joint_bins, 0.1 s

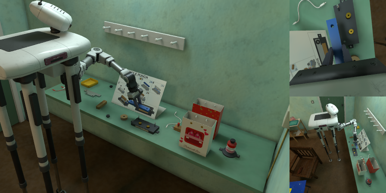R joints -21 95 100 127 104 64 -17, 554 -325 893, 12 -31 -94, -99 3 -13, 27. Torso joints 664. Base. Camera -726 -1129 1834, 75 44 -50, 53 -85 4

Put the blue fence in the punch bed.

137 122 129 119 128 125 126 0 128 128 128 128
